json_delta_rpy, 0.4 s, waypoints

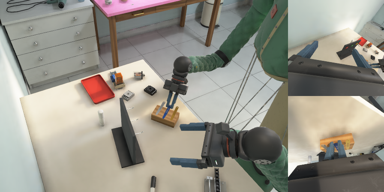R 561 177 44, 21 57 -79, -94 34 0, 13. L 546 625 359, 90 -20 -39, -21 -98 0, 110. Camera 613 1042 939, 6 -71 -70, -99 -11 2

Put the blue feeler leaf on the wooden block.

{"right": {"position": {"x": 0.0, "y": 0.3, "z": 0.3}, "rotation": {"roll": -0.1, "pitch": 0.0, "yaw": 0.0}, "grip": 0.23}, "left": {"position": {"x": -0.1, "y": 0.1, "z": -0.1}}}
